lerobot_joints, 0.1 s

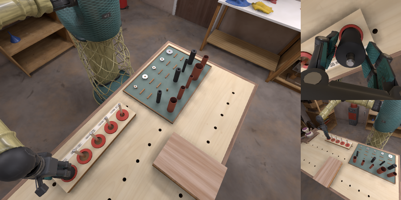R joints 115 58 46 75 -71 -72 -142, 813 -615 1025, 1 1 -100, -50 -87 -1, 58. Torso joints 739. Base. Camera 1072 -382 1697, -37 35 -86, 63 78 4
{"j1.pos": 114.9, "j2.pos": 58.3, "j3.pos": 46.1, "j4.pos": 74.7, "j5.pos": -70.6, "j6.pos": -72.2, "j7.pos": -141.7, "grip.pos": 52, "t1.pos": 739.4, "forward.pos": 0.0, "left.pos": 0.0, "turn_left.pos": 0.0}

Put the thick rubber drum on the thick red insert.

{"j1.pos": 115.5, "j2.pos": 58.2, "j3.pos": 46.1, "j4.pos": 74.7, "j5.pos": -70.5, "j6.pos": -72.7, "j7.pos": -141.7, "grip.pos": 52, "t1.pos": 739.5, "forward.pos": 0.0, "left.pos": 0.0, "turn_left.pos": 0.0}
